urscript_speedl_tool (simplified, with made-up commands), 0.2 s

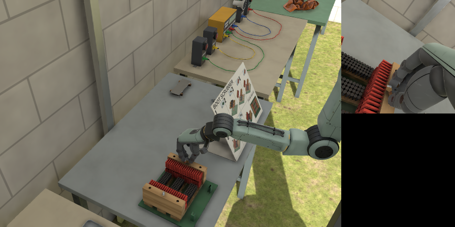R 82 995 939, 0 100 0, -79 0 61, 9, tips 19 41 149, 31 69 150, 8 69 150, -14 52 67. Base. Camera 1942, 1 63 78, 100 -1 0

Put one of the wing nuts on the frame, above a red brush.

speedl(in_tool([0.001, -0.002, -0.001, -0.01, -0.01, 0.73]), a=5)
rq_move(255)
set_thumb([0.000, -0.022, 0.005])
set_index([-0.001, 0.007, 0.005])
set_middle([0.002, 0.008, 0.005])
set_ring([0.000, 0.000, 0.000])
set_base([0.000, 0.000, 0.00])
